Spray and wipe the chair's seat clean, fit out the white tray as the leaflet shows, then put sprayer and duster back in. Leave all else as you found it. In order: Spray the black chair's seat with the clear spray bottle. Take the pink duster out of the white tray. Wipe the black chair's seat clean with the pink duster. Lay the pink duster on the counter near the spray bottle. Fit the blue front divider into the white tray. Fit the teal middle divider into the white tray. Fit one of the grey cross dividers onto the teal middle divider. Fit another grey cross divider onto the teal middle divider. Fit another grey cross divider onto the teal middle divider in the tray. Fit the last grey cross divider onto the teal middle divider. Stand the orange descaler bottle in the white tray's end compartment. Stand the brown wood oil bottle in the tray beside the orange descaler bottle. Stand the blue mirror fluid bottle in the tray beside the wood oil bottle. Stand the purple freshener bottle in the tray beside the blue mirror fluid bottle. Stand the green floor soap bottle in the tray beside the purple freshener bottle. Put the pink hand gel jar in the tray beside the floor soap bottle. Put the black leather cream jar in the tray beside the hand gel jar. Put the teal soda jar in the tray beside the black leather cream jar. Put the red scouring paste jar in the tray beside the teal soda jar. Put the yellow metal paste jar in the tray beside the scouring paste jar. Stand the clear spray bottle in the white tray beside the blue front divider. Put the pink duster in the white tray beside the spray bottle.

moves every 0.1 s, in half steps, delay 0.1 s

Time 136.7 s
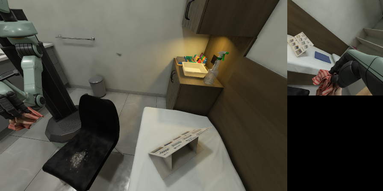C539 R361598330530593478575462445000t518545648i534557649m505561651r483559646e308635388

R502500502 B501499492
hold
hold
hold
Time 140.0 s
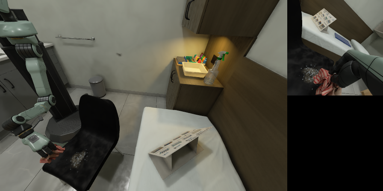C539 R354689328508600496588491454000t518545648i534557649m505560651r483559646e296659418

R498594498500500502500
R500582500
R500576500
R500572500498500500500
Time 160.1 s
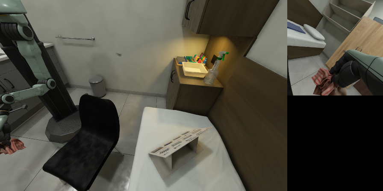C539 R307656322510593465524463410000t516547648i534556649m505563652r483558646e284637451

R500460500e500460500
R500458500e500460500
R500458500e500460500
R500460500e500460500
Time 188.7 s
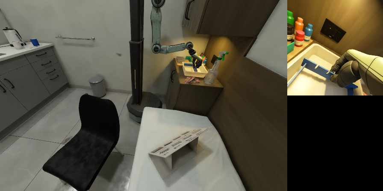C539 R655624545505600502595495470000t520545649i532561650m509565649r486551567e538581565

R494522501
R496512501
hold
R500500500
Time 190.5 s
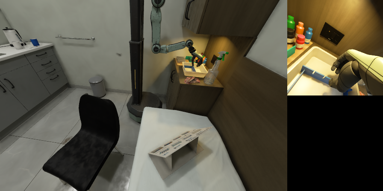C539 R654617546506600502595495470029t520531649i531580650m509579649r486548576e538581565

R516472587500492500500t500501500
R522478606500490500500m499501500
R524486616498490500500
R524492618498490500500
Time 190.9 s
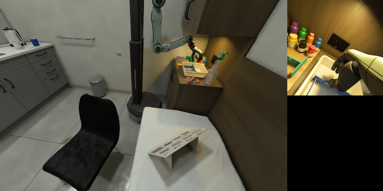C539 R657610564506600501597494476030t520532649i531580650m509580649r486548580e542581566

R524494618500490500500
R522496618500488500500
R522500618500488500500
R524506616500490500500
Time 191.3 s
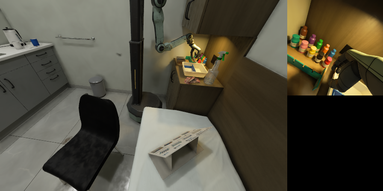C539 R663609590506600500598494484030t520532649i531580650m508581649r486548580e549580571

R523512610500490500500
R519518600500490500500
R514526575500492500500
R509532547
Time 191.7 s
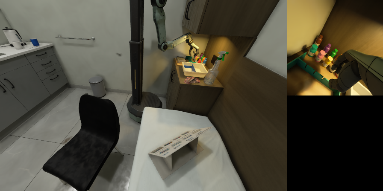C539 R667612615505600499599495491030t520532649i531580650m508581649r486548580e558577579

R504540522502498498500
R501542506
R500528500
R500510500
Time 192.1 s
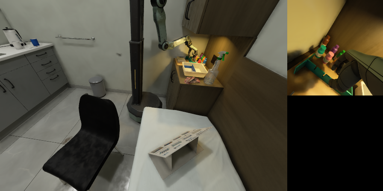C539 R669620622506600499600494493030t520532649i531580650m508581649r486548580e559577581

hold
R500500498
hold
hold
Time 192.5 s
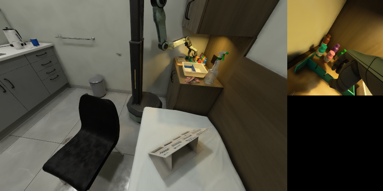C539 R669621622506600499600494493030t520532649i531580650m508581649r486548580e559577580

R500510500t500503500i500497500m500497500
R500520500t500505500i500495500m500496500
R500526500m500496500
R500524500t500504500i500495500m500496500
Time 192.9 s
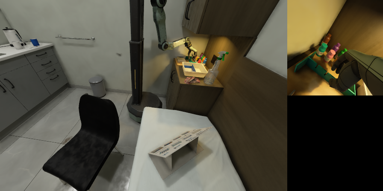C539 R669623622506600499600494493025t520534649i531578650m508579649r486548580e559577580

R500516500502498500500t500504500i500495500m500496500
R500508498t500504500i500495500m500496500
R500504498500500500500t500504500i500495500m500496500
Rt500504500i500495500m500496500
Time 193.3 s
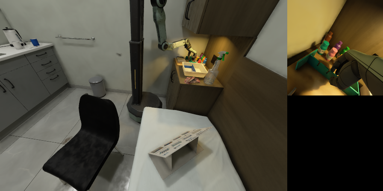C539 R669627621506600500600494494015t520539649i531572650m508574650r486548580e558577580

Rt500504500i500495500m500496500
Rt499504500i500495500m500496500
Rt499504500i500494500m500496500
Rt500505500i500497500m500496500
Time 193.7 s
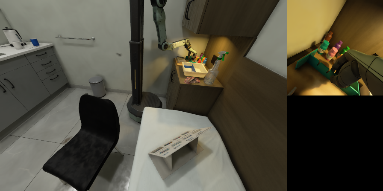C539 R669628621506600500600494494005t520544649i531566650m508569650r486548580e558577580

Rt500500499i499500499m500496500
Rt500499499m500496500
Rt500506498i499494498m500499499
Rt501514496i499491498m500497498r500501497
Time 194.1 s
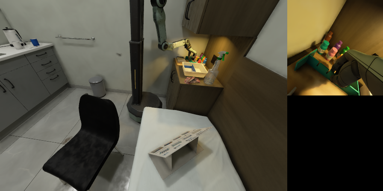C539 R669627621506600500600494494003t519543649i531566650m508565650r486548580e558577580

Rt502521494i498489497m500495497r500500496
Rt502521493i497489496m500493496
R500494500i497489496r500500497
R500472500r500500497
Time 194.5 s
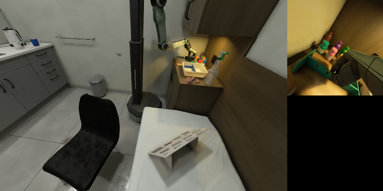C539 R669627621506600500600494494000t519546649i531563650m508565649r486548576e558577580

R502450500r500500497
R499446496r500501497
R498452488498502500500r500501497
R494460467494506499500
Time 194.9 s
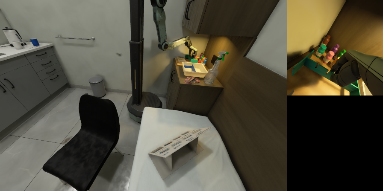C539 R669619621506600500600494494000t519546649i531563650m509565649r486549572e559577580

R491466443491510498500t503519493r500501497
R488472415491510498500
R486474395492508500500
R489480384494504499500r500502498
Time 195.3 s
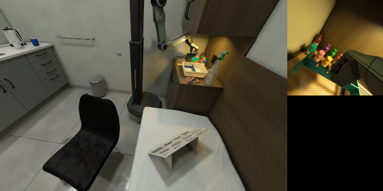C539 R667611609508600494599491488000t519546649i531563650m509565649r486550569e556578577

R492486381
R496490381
R500494380500500500500
R502500378502502502500
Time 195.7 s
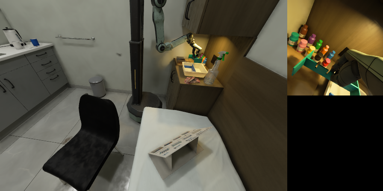C539 R665607583508599492599491487000t519546649i531563650m509565649r486552567e550580570

R502502380504504501500
R505504383506506501500
R506508393507510503500t504519493i497489495
R507510415507512503500
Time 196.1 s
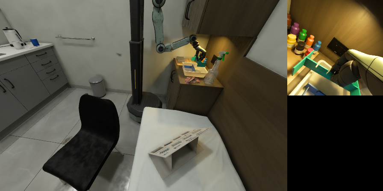C539 R666608556507600496598492484000t519546649i531563650m509565649r486552567e549580565

R503512440504510501500
R502522469502506500500
R500530490
R500520500
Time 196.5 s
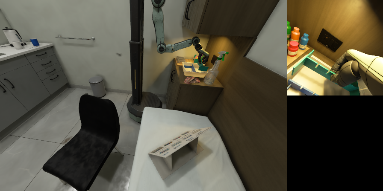C539 R666611542506600500597495477000t520546649i531563650m509565649r486552567e552579562

R500506502498502500500
hold
hold
R498502500500502498500
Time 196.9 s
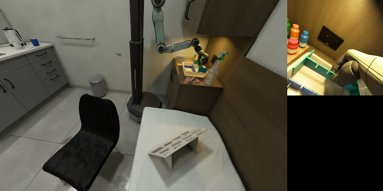C539 R667614542506600499597494476000t520546649i531563650m509565649r486552567e551579562

R496506501
R496518501
R498530500
R500534500
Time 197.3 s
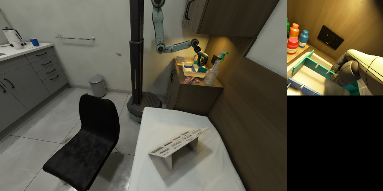C539 R666616542506600499597494476000t520546649i531563650m509565649r486552567e550580563

R500534500
R498532500
R496530501
R496526501
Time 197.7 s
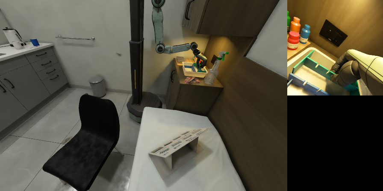C539 R666624543506600499597494476000t520546649i531563650m509565649r486552567e548580563

R496522501
R496512501
R498504500
Rt505519493i497488495
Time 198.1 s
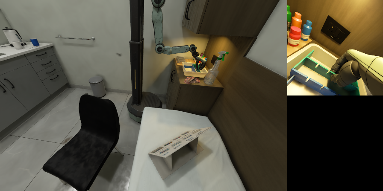C539 R665628543506600499597494476000t520546649i531563650m509565649r486552567e547580563

hold
Rt504514495i497491496m499494497
R498500500t501505499i499497499m500498499
Rt499500500i500501500m500501500
R498498500t500499500
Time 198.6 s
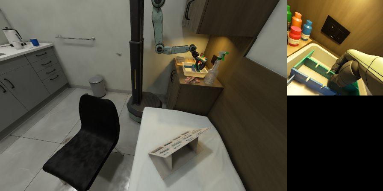C539 R665628543506600499597494476000t520545649i531563650m509565649r486552567e547580563

Ri500501500m500501500
R500500500t500499500m500501500
R500496500t500498500i499503500m500503500
R500472500t500493500i500509500m500506500r500498504
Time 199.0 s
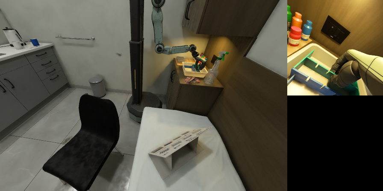C539 R665628543506600499597494476003t519544649i532565650m509567650r486552567e547580563

R500448500t500491499i500511499m500509500r500497507
R499444506500498500500i500510500m499508501r500497508
R495454515500492500500t500496500m499505500r500498507
R487462539500480502500r500499505
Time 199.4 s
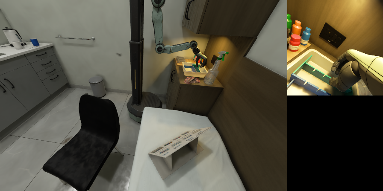C539 R665618544507600499597493477022t519535648i531576650m508576650r486549575e548580563

R479468563500470502500m500501500r500500504
R474472588500458500500
R469478606502448500500
R466484612502444500500
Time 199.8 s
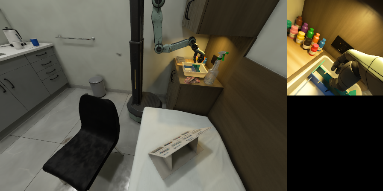C539 R660611559507600501600493503024t519534649i531578650m508578650r486548579e545580564

R464488614500442502500
R464492614500442502500
R466494614502442500500
R465496616502442502500
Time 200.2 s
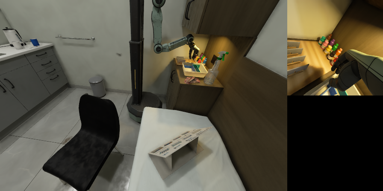C539 R652609584506600502589494545024t519534649i531578650m508578650r486549579e543581566

R465496616502442502500
R466498614502442502500
R466502614502444502500
R467504616502444502500
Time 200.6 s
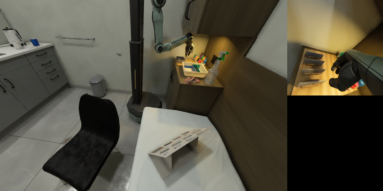C539 R644608610504600504562495578024t519534649i531578650m508578650r486549579e546580568

R467506616504442499500
R466512612504444499500
R468518604502450502500
R476524580502462502500
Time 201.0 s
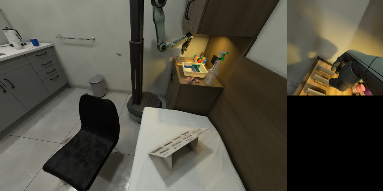C539 R637610634502600506524494597024t519534649i531578650m508578650r486549579e554579573

R486530554502474502500
R493538528502486500500
R498542509
R498528500
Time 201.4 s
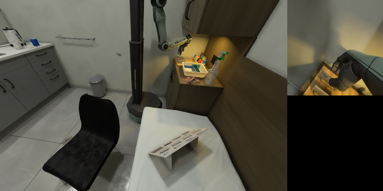C539 R634618645501600506507494600024t519534649i531578650m508578650r486549579e559577578

hold
hold
hold
R494506503500498502500t500504500i500496500m500496500
R491512506t500506500i500494500m500495500
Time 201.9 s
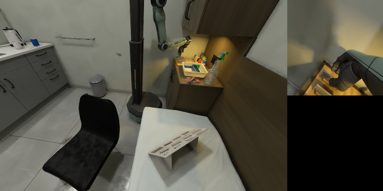C539 R634620645501600506508494600024t519534649i531578650m508578650r486549579e558577577

R495518505i500494500m500495500
R498524502t500505500i500494500m500495500
R498524500t500505500i500494500m500495500
R500518500t500505500i500494500m500495500
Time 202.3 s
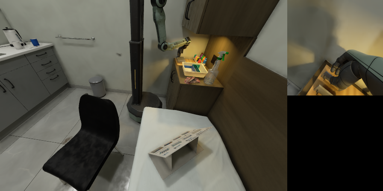C539 R633624645500600506507494600012t519540649i531571650m508572650r486549579e557577577

R500510500t500505500i499493500m500495500
R500506500t500505500m500495500
R500504498t500500499i500498499m500494500
Rt501508497i499494497m500498498r500500499
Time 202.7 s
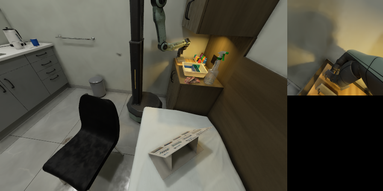C539 R632627646500600507507493600002t520545649i531565651m508566650r486549579e557578577

Rt501516494i498491496m499496496r500500496
Rt502522492i497489496m499494495
Rr500500496
Rr500500497
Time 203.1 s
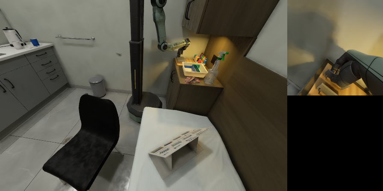C539 R632627645500600507507493600000t519546648i531564650m508564649r486549576e557578577

Rt502519493r500500497
Rr500501497
R500496502
R500474502r500501497
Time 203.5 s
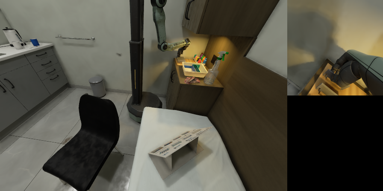C539 R632627645500600507507493600000t519546648i531564650m508564649r486549572e557578577

R500450500
R503446495r500501497
R506454487
R515462469
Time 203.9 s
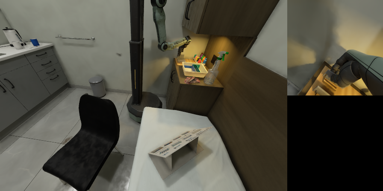C539 R633618645500600507507493600000t519547648i530564650m508565649r486550569e558577577

R527468448500502500500r500501499
R537474424
R541480405500502500500
R542484397500504500500
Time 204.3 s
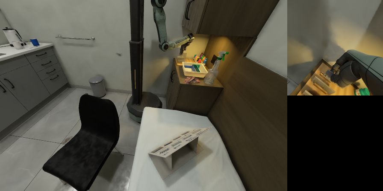C539 R638611634500600507508493599000t519547648i530564650m508565649r486551568e561577575

R541490393500504500500
R538494389500504500500
R538496389
R536498389498504500500
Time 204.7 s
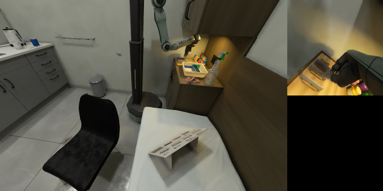C539 R647608610501600508511492599000t519547648i530564650m508565649r486551568e565576569

R534500388498504500500
R536500387498504500500
R537502391498504500500
R535502396496504501500
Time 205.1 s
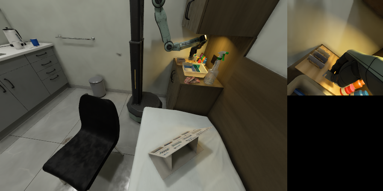C539 R654608586501600509513491599000t519547648i530564650m508565649r486551568e572573561

R531502405496504501500
R525504426496504501500
R517508450
R509520474
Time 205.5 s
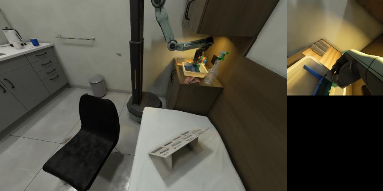C539 R661609565501600507516493598000t519547648i530564650m508565649r486551568e579569553

R504528491498500500500
R502520500
hold
R498500500
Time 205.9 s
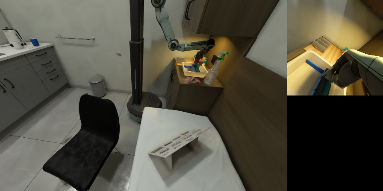C539 R663613562500600507517494598000t519547648i530564650m508565649r486551568e581568552

hold
hold
Rt503519493i498489495m500493497
R500502502500502502500
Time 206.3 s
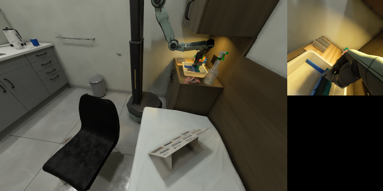C539 R662613562500600506517494598000t519547648i530564650m508565649r486551568e580568552

R500508502503508504500
R498514500505508503500
R498524500
R500530500
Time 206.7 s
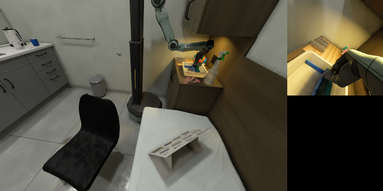C539 R662615562499600508521492598000t519547648i531563650m509565649r486551568e580568552

R500532500
R500532500
R500530500
R500528500
